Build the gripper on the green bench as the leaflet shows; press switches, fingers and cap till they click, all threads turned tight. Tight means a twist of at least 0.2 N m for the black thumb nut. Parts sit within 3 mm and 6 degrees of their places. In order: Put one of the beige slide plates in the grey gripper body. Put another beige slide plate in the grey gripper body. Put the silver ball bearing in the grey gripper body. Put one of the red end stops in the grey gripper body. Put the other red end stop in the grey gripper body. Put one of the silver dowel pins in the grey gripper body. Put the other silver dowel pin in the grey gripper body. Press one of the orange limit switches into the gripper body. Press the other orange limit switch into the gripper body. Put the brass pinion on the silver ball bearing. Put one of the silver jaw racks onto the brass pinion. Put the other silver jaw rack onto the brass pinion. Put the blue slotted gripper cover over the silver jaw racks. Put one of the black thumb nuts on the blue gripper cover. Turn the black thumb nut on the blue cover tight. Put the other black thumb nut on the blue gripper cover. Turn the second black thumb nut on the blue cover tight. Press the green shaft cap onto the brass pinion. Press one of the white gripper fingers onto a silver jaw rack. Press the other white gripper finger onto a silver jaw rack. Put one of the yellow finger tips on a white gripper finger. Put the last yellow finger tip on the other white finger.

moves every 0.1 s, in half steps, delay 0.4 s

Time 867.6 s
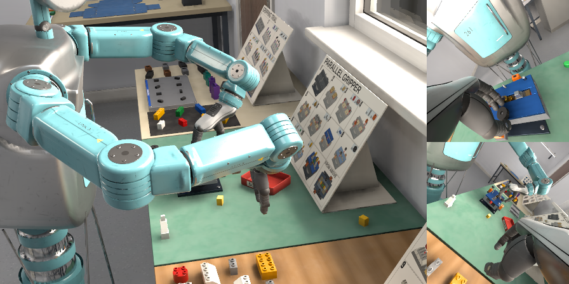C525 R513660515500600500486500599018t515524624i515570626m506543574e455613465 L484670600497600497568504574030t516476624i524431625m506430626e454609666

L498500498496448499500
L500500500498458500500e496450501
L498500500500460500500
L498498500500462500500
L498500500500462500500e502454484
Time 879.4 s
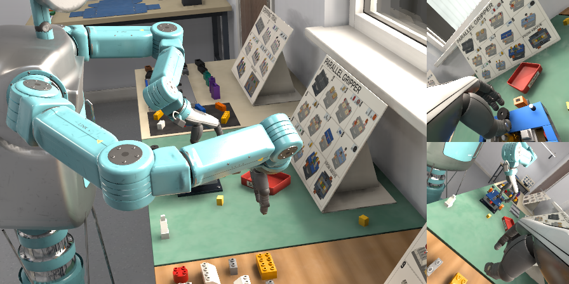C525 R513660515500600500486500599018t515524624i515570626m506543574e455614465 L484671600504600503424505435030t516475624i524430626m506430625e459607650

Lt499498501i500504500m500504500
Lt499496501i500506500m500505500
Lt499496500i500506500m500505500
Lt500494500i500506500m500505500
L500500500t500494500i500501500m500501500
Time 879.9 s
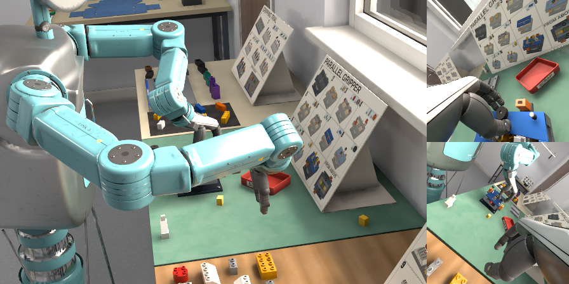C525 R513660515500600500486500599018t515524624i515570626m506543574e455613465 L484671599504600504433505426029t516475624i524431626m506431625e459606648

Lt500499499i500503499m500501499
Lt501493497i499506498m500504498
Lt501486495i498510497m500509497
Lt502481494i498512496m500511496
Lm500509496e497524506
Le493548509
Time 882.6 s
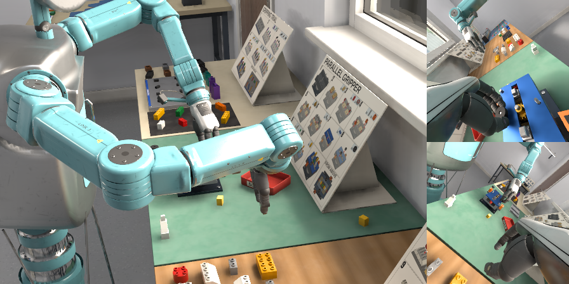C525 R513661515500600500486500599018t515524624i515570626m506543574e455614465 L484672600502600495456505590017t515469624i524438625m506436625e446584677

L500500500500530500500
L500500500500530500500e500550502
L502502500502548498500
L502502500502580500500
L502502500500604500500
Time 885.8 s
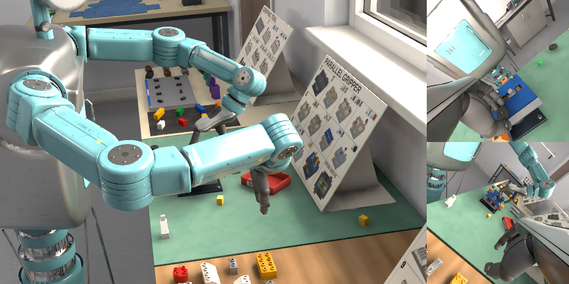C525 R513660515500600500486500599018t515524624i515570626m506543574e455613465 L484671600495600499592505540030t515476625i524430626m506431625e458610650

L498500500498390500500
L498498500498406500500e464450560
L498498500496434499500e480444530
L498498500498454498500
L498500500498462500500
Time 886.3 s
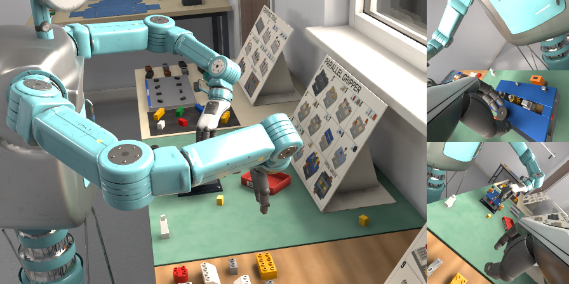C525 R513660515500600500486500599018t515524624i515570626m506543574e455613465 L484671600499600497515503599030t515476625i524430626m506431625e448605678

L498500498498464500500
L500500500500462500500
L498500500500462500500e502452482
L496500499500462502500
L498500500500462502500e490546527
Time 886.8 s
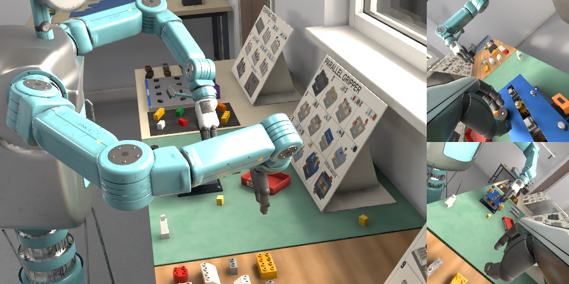C525 R513660515500600500486500599018t515524624i515570626m506543574e455613465 L484670600502600495468505595030t515476625i524430626m506431625e445591681

L502500500500460500500
L502500500500458498500e493562519
L500498498500456498500
L500500498500436500500
L500500498500410500500e527544461
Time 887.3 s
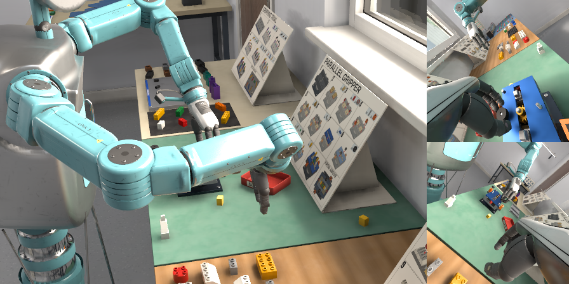C525 R513660515500600500486500599018t515524624i515570626m506543574e455613465 L483670600502600496438504578030t515476625i524430626m506431625e444593683

L500500498500392498500
L501498496500388498500e550536412
L501502496500388498500e550526396
L501504496502388500500
L499506496502398500500e530520399
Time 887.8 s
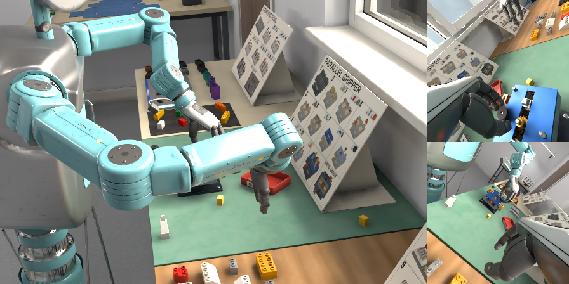C525 R513660515500600500486500599018t515524624i515570626m506543574e455614465 L484670600504600499402505520030t515476625i524430626m506431625e449606677

L496510497502414500500e523490414
L498506500502446500500e516476444
hold
L500500500502496500500
L500500500
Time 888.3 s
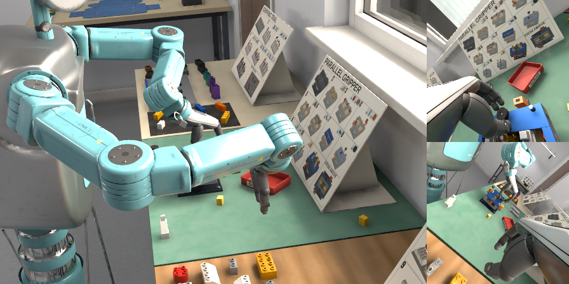C525 R513660515500600500486500599018t515524624i515570626m506543574e455613465 L484671600504600503426505432030t515476625i524430626m506431625e458610652

Lt500497500i500503500m500501500
Lt500494500i500506500m500505500
Lt500494500i500506500
Lt500495500i500506500m500505500
Lt500498500i500501500m500500501
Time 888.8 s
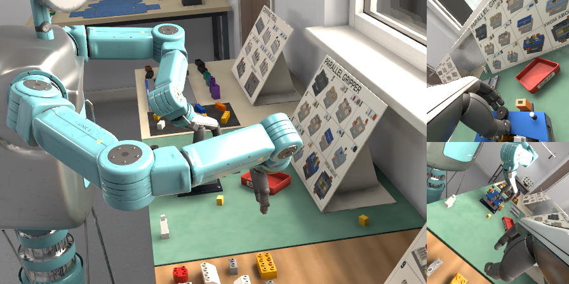C525 R513660515500600500486500599018t515524624i515570626m506543574e455614465 L484672599504600504433506426029t515476625i524431626m506431625e459609649

Lt500494498i499504499m500502499
Lt501486495i499507497m500506497
Lt502480493i498511496m499509495
Lt502482494
Lt502482494m499509497e497512504
Le495528505
Le493534507
L500500500500522500500
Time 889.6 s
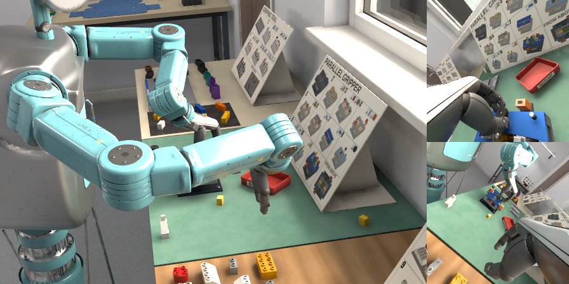C525 R513660515500600500486500599018t515524624i515570626m506543574e455614465 L484672599504600504433506426018t515469624i524437625m506436624e459609649

L500500502500554500500
L500500502500584500500
L500500502500602500500
L500500502500610502500e465460600
L500500502500612502500
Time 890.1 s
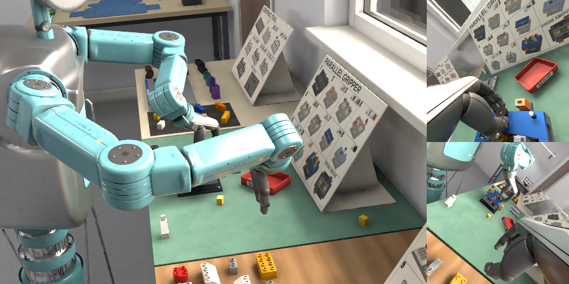C525 R513660515500600500486500599018t515524624i515570626m506543574e455613465 L484672599504600504425505434017t515469624i524437625m505436625e457612654

L500500502498612502500e452458586
L500502502498612502500
L500500502498590500500
L500500502498560500500
L500500500500542502500e501458492
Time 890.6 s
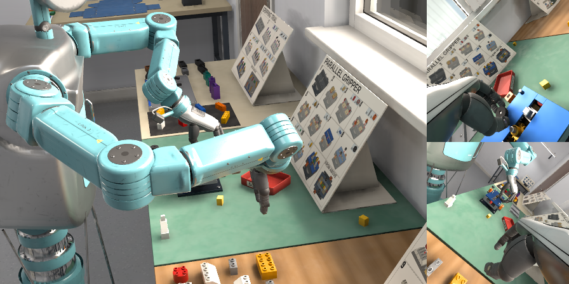C525 R513660515500600500486500599018t515524624i515570626m506543574e455613465 L484672600505600500403505523017t516469624i524437625m505437625e448602678

L500500500500536502500
L498502500500536502500e510442471
L498502500500536502500e514434457
L500500502500532500500e511456465
L502500500500528498500t500482494m501508497e503496494
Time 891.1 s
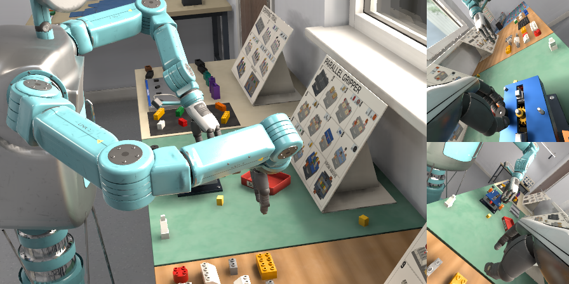C525 R513660515500600500486500599018t515524624i515570626m506543574e455613465 L484672600503600497437504578017t516469624i524437625m505437625e445591681

L502500500500528498500
L500500500500528500500
L500500500500526500500
L500500500500526500500e496556516
L500500500500526500500
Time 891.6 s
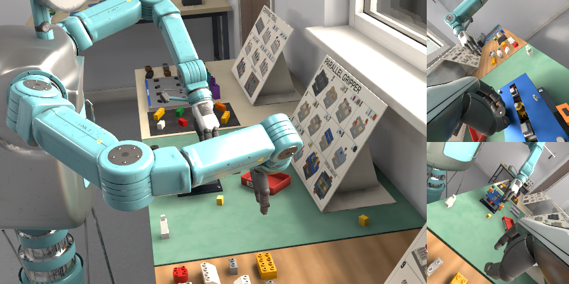C525 R513660515500600500486500599018t515524624i515570626m506543574e455613465 L484672600502600496462505593017t515469624i524437625m506437625e446586678

L500502500500526500500e499546504
L502502498500536500500e503552496
L502502500502566500500e516566472
L502502500502594500500
L502502498500608502500
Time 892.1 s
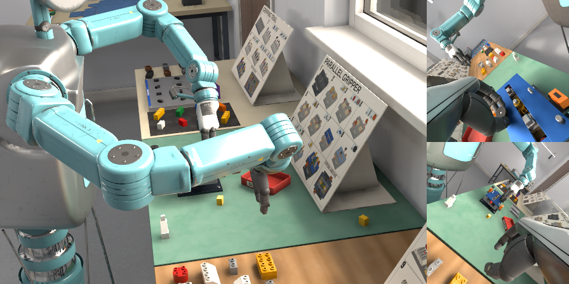C525 R513660515500600500486500599018t515524624i515570626m506543574e455613465 L484672600501600495486505599017t515469624i524437625m507436625e445600682

L502502498500612502500e551514392
L502502498500614500500
L502502498502610498500e536490378
L500500498502598498500
L500500498502578498500
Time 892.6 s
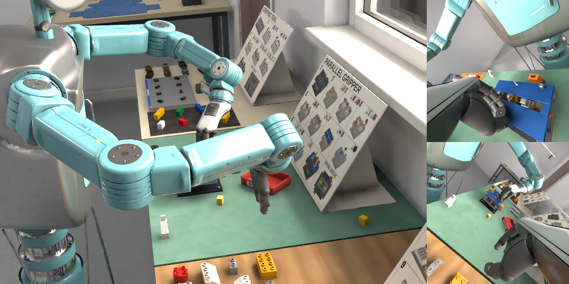C525 R513660515500600500486500599018t515524624i515570626m506543574e455613465 L484672600497600496557506582017t515469624i524437625m507436625e454612665

L500500498502544500500
hold
hold
Lt500483495
Lt500492498i499504499m500504499
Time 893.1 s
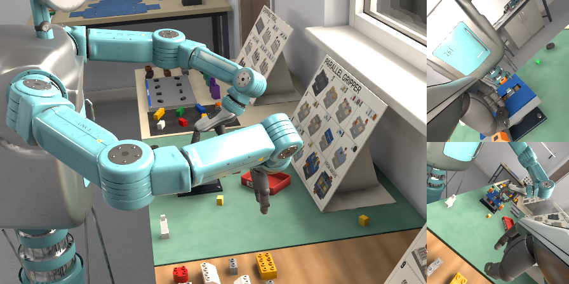C525 R513660515500600500486500599018t515524624i515570626m506543574e455613465 L484672600494600498599506512017t515469624i524437625m507437625e459611642

L500500500502500498500t500501500i500499500m500499500
hold
Lt500501500i500498500m500498500
Lt500501500i500498500m500498500
Lt500503500i500497500m500496500
Lt499503500i500497500
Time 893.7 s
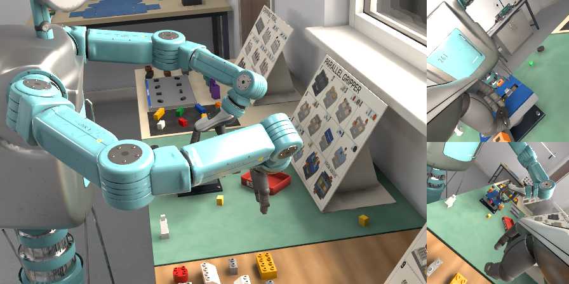C525 R513660515500600500486500599018t515524624i515570626m506543574e455613465 L484672600494600499599506509021t516472624i524435625m507436625e459611641

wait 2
Lt500501500i500499500
L500498500500482500500e500494516
L500496500500454500500m500499500
L500494502500428498500
L500494502500408498500e480496602
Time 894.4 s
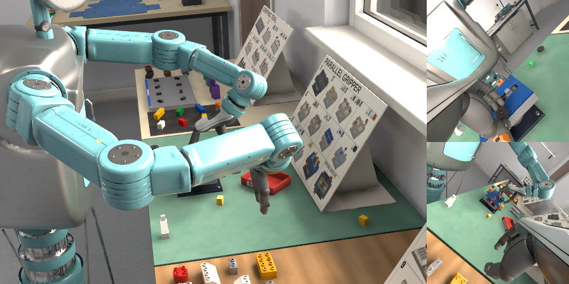C525 R513660515500600500486500599018t515524624i515570626m506543574e455613465 L484672600495600499599506509028t515475624i524432625m507431625e459611641

L500496502498400500500
L498498502498398500500e461492610
L498498502498396500500
L498498502498396500500e454474589
L498500502496406499500
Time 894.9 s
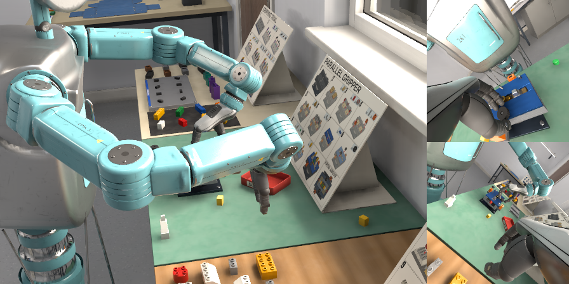C525 R513660515500600500486500599018t515524624i515570626m506543574e455614465 L484671600497600498578504562029t515475624i524431625m507430625e455610661

L498498500498420500500e472450543
L498500500498428500500e488428515
L500500500498438500500
L498500500498450500500e499440492
L496500497500456500500e498474498
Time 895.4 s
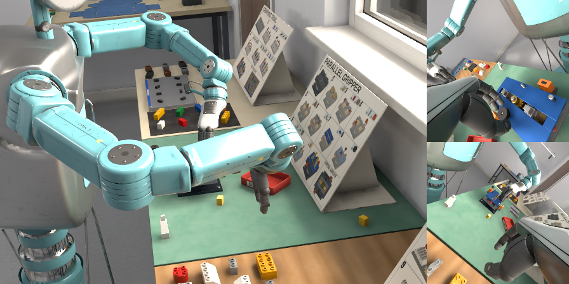C525 R513660515500600500486500599018t515524624i515570626m506543574e455613465 L484671600500600496500504600029t515475624i524431625m507430625e446602681

L496502497500458502500e494518511
L500500498498456500500e489554523
L502504500500446500500
L502506500500438498500
L502504498498454498500
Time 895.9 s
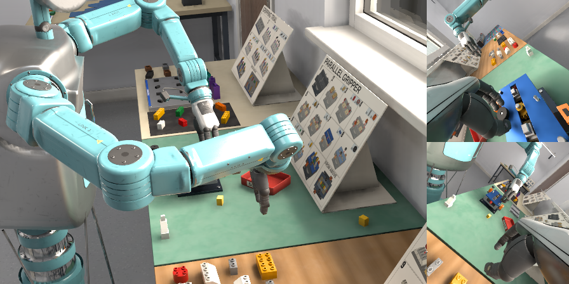C525 R513660515500600500486500599018t515524624i515570626m506543574e455613465 L483671600502600496452504587029t515475624i524431625m507430625e445592682

L502500500498478498500
L500500500
hold
Lt500499500i500502500m500501500
Lt500495500i500505500m500505500
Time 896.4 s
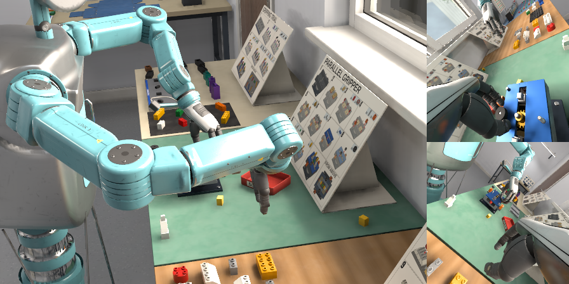C525 R513660515500600500486500599018t515524624i515570626m506543574e455613465 L484672600504600497420505559029t515475624i524431625m507430625e444604684

hold
Lt500496500i500505500m500505500
Lt500501500i500505500m500505500
Li500505500m499500500
Lt501491498i499504499m500504499
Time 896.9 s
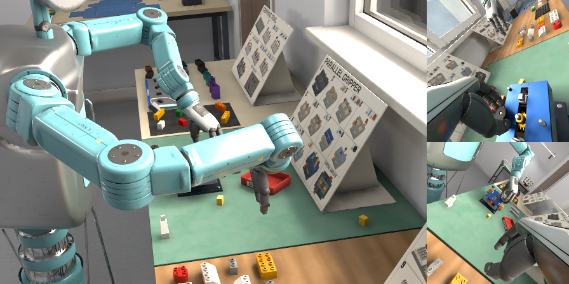C525 R513660515500600500486500599018t515524624i515570626m506543574e455613465 L484672600504600497419505558023t515472624i524435625m507434625e444604684

Lt502477493i498508497m499509496
Lt503473490i498511495m500512494
Lt502478492i498510496m499510495
L500500500500502500500t502478493i498512496m500511496
L500500500502528500500t501478492
L500502500502558502500t501477492m500511496
L500502500500564502500m500512495e508432487
L500502502498552500500t502474490i498514495m499514494
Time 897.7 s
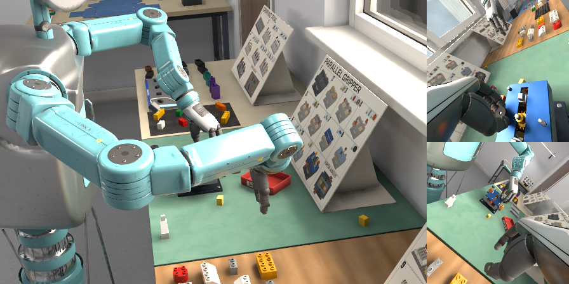C525 R513660515500600500486500599018t515524624i515570626m506543574e455613465 L484672600504600497419505558017t516469624i524437625m506436625e444604684

L502500502500544500500t502471488i498515495m499515493e508464483
L504500503500544500500t500474490i498513496m499513495e505510495
L502500500500544500500t499476491i498512496m500512495e499550510
L502502500500556500500t498473489i497514495m500513495e499586508
L502502500500572500500t498470487i497515494m500514494e505594493
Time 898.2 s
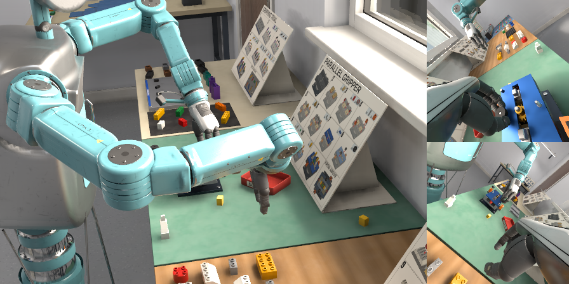C525 R513660515500600500486500599018t515524624i515570626m506543574e455613465 L484672600502600496452505588016t517469624i524438625m506437625e445591681

L502502500500584500500t497470487m500513494
L502502500500598500500t496470487
L502502500500606500500t494471488
L500500498500600502500e545512405
L500500498502584500500
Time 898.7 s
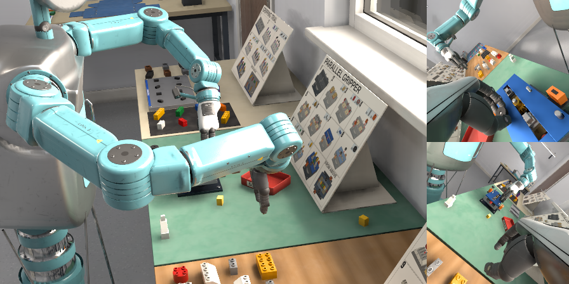C525 R513660515500600500486500599018t515524624i515570626m506543574e455613465 L484672600500600495503505600015t520468624i524438625m505438625e447609679

L500500498502550500500t489472488i498517494
L498500500502520500500
L498500502t487472487m501510495
Lt486472487
hold
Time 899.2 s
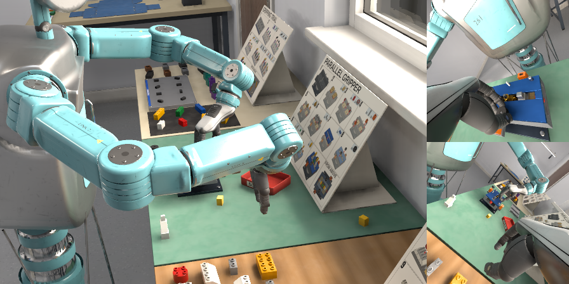C525 R513660515500600500486500599018t515524624i515570626m506543574e455613465 L484672600496600496575505566014t524468624i523437625m505440624e456613660

Lt485472487
Lt493486495i498508497m500505498
Lt501500500i499500500m500501500
Lt501501500i500499500m500499500
Lt500501500i500499500
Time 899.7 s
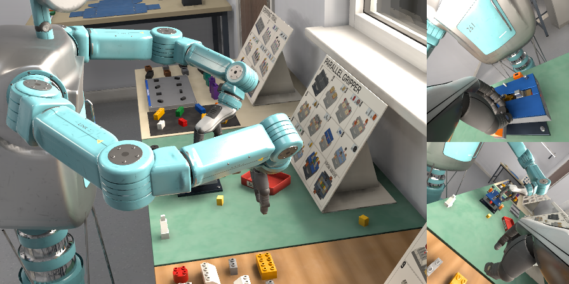C525 R513660515500600500486500599018t515524624i515570626m506543574e455613465 L484672600496600497577505564014t523468624i525438625m505440624e456613659

Lt499501500i500498500m500497500
Lt499502500i500497500m500497500
Lt495506500i500494500m501493500
Lt493507500m501492500
Lt493505501m501495501
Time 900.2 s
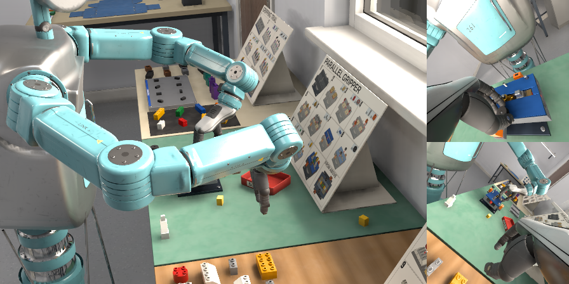C525 R513660515500600500486500599018t515524624i515570626m506543574e455613465 L484672600496600497577505563019t525470624i524435626m505438625e456613659

hold
L500494500t497500501i499499500
L500482500t498499500
L500470500
L500464500
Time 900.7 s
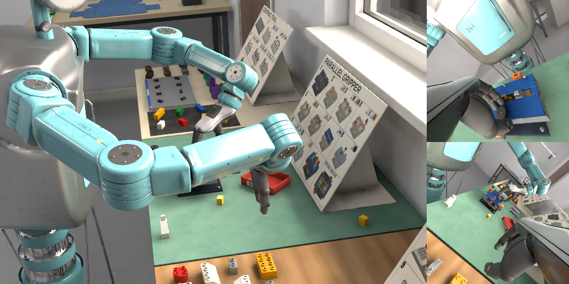C525 R513660515500600500486500599018t515524624i515570626m506543574e455613465 L484672600496600497578505563032t518477624i524430625m506429625e456613659

L500472500
L500486500
hold
hold
hold
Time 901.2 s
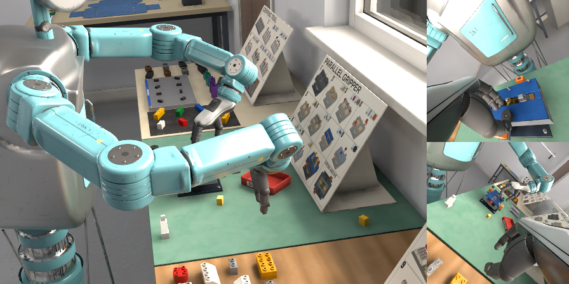C525 R513660515500600500486500599018t515524624i515570626m506543574e455613465 L484665600496600497578505563032t515476625i523430626m506430625e456610660

L495488505t500503500i501497500m500497500
L488474513e495480522
L481474522e490478533
L478484527i500499500
L481498524
L488508515
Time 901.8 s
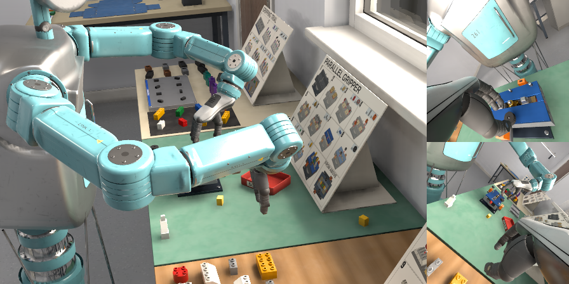C525 R513660515500600500486500599018t515524624i515570626m506543574e455614465 L483663601496600497578505563034t515478625i524428626m506428625e455607662

L495510505
hold
hold
L500500500
hold
